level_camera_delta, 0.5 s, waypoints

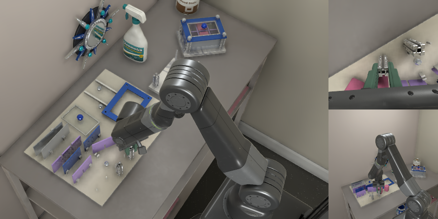R -14 1378 733, 0 100 0, -86 0 -51, 19. Base. Camera 1445, 6 83 55, 100 -8 0

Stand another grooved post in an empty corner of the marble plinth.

R509415513500498500481
